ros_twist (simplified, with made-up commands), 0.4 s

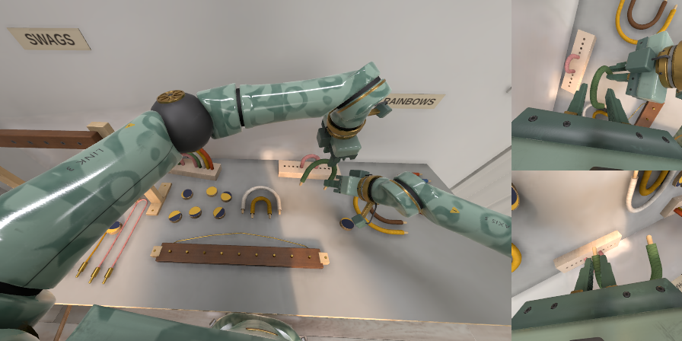R 528 -175 121, 60 42 -68, -23 91 35, 14. L 533 -140 230, 30 -13 -94, -94 -21 -27, 34. Base. Camera 161 12 551, 67 10 -74, 15 -99 0

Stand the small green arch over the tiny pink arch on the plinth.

right_twist: {linear: {x: 0.000, y: 0.000, z: 0.000}, angular: {x: 0.00, y: 0.00, z: 0.00}}
right_gripper: {position: 0.000}
left_twist: {linear: {x: 0.019, y: 0.004, z: -0.034}, angular: {x: 0.02, y: 0.00, z: 0.02}}
left_gripper: {position: 0.034}
cmd_vel: {linear: {x: 0.000, y: 0.000}, angular: {z: 0.000}}
